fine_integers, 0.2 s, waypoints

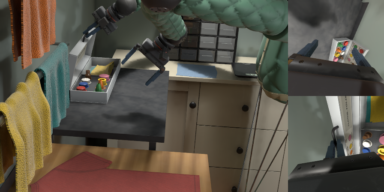R 872 -205 222, 78 2 -62, -62 0 -78, 8. L 631 62 156, 64 1 -77, 77 1 64, 110. Base. Camera 476 1702 708, 7 -93 -37, -99 -9 4
87175,-20468,22196,-16890,16704,-7998,797,63103,6175,15606,18085,18304,6642,10986,0,0,0

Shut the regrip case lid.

85183,-20650,21196,-17114,16784,-7903,757,63112,6242,15525,18084,18307,6640,10986,3,15,5
